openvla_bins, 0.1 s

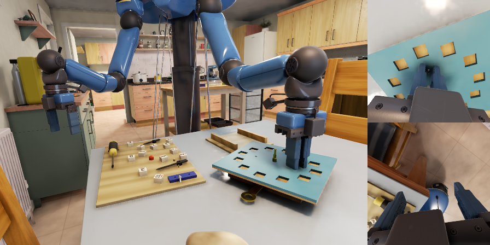R -412 23 676, 4 97 24, -91 -6 42, 94. L 269 94 466, 5 97 24, -96 11 -25, 14. Base. Camera 267, -5 -97 -24

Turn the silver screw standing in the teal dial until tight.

128 128 128 128 128 128 255 128 128 128 126 87 118 38 128 128 128
